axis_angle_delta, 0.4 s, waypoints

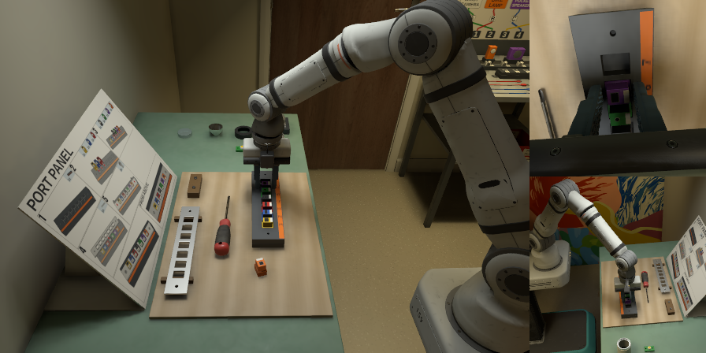R 467 -381 54, -1 1 -100, -100 2 1, 31. Base. Camera 529 409 674, -6 -80 -60, -100 5 3

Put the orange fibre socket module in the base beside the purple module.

position: 0.0 0.6 1.0; rotation: -0.07 -0.29 0.96 2.6
